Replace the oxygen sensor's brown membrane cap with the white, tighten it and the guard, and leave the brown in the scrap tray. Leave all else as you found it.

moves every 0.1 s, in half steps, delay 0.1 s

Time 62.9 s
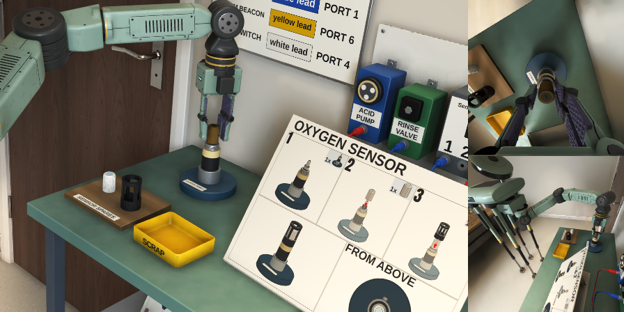C525 R505640583500600500595500532032e421590553

R501502502500608500500
R500500500500608500500
R500500500500608500500
R500500500500608500500
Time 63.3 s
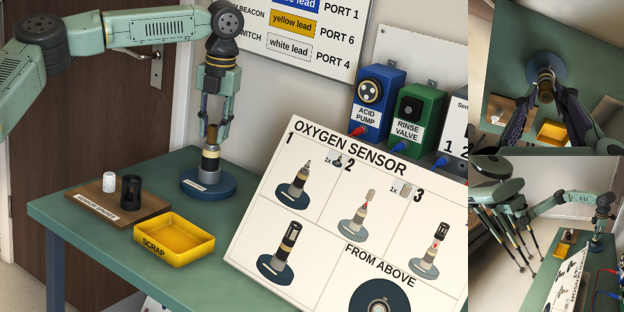C525 R505640583500600500589500455032e421593554

R500500500500606500500
R500500500500608500500
R500502500500608500500
R500500500500610500500
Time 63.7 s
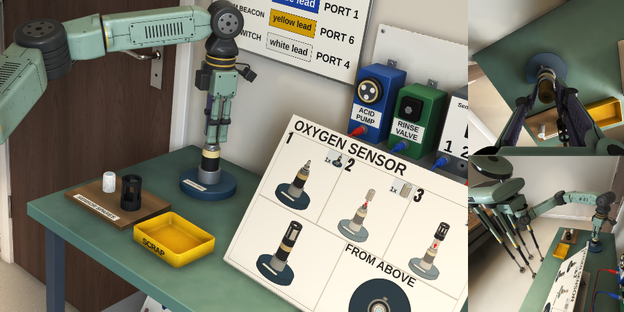C525 R505640583500600500531500405032e421596555

R500500500500606500500
R500500500500608500500
R500502500500606500500
R500500500500608500500
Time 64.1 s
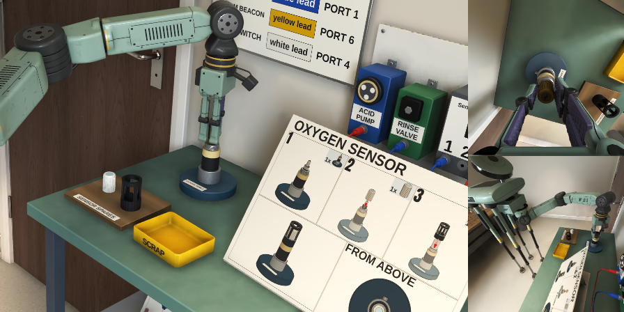C525 R505640583500600500455500411032e421598556

R500500500500608500500
R500500500500606500500
R500500500500608500500e499494498
R500500500500608500500
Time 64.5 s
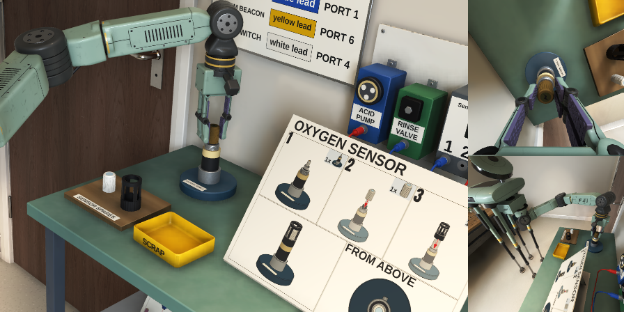C525 R505640583500600500404500470032e421600556

R500500500500606500500
R500502500500606500500
R500502500500608500500
R500500500500588500500
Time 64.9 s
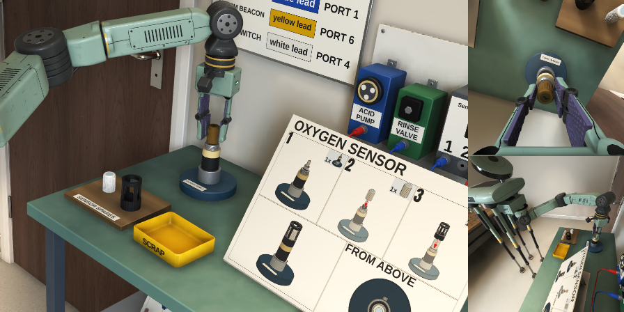C525 R505640583500600500411500546032e421600556

R500500500500548500500
R500500500500514500500
hold
R500500500500500500468
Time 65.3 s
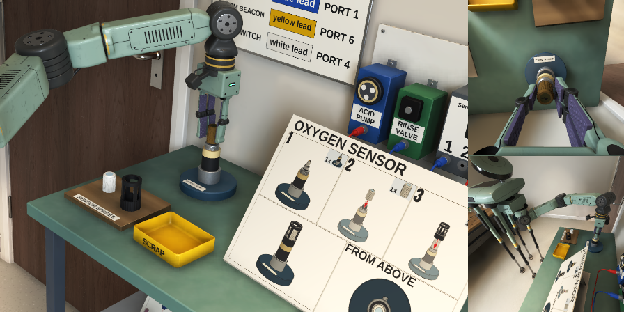C525 R505640583500600500430500571032e421601556

hold
hold
hold
hold
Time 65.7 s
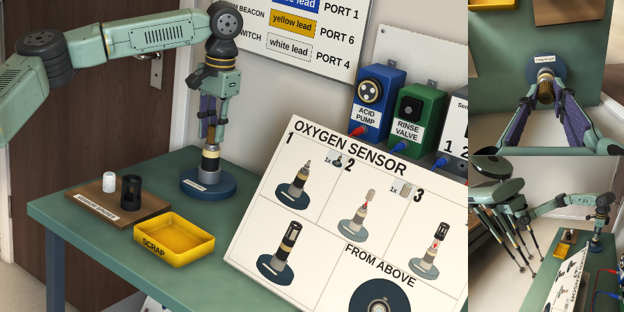C525 R506640583500600500430500572025e422601556

hold
hold
hold
R498500501500480500500
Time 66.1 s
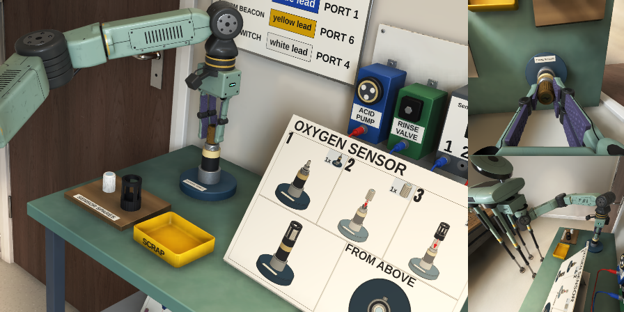C525 R506640583500600500430500572024e422601556

R498498501500438500500
R498498501500404500500
R498498501500392500500
R498498501500392500500
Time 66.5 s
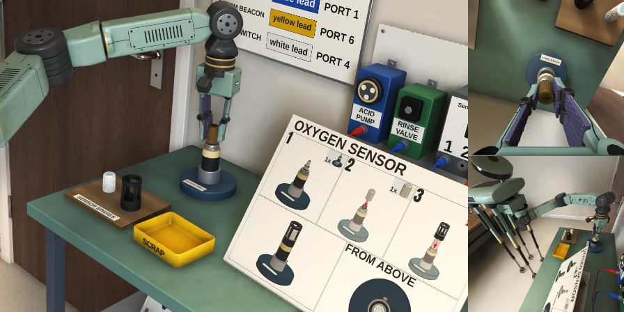C525 R506640583501600500405501531024e421600556

R498498501498390501500
R498498501498392501500
R498498501500390500500
R498498501500390500500
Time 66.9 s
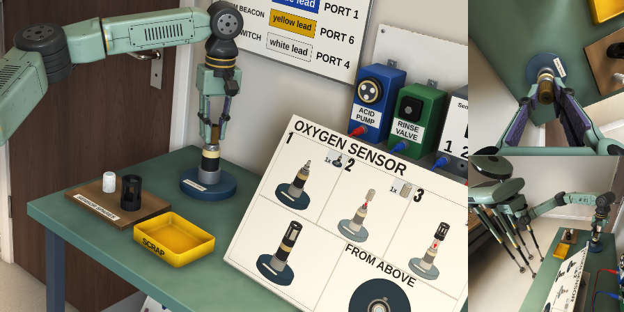C525 R506640583500600500411500454024e421598556

R498498501498392501500
R498498501498390501500
R498498501500392500500
R498498501500390500500
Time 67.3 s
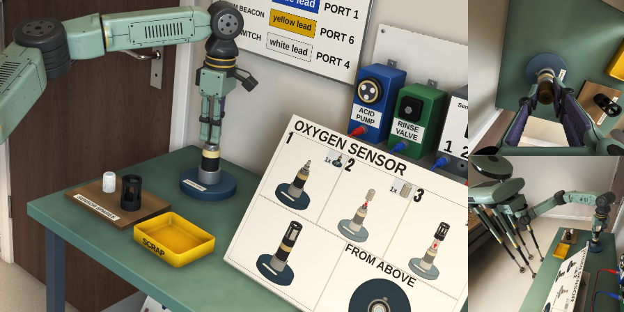C525 R506640583500600500470500405024e421596555

R498498501500390500500
R498498501500390500500
R500498500500390500500
R500498500500392500500
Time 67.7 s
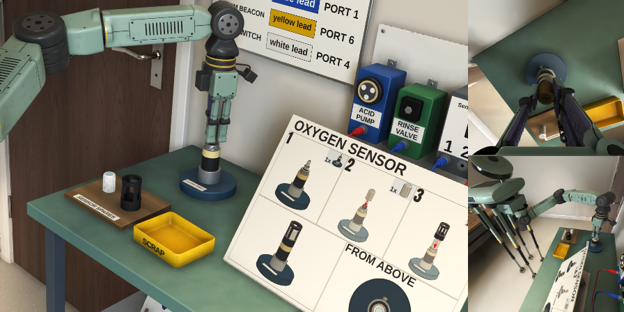C525 R506640583500600500548501412024e421593554

R500498500499394498500
R500498500499394498500
R500498500500392500500
R500498500500394500500
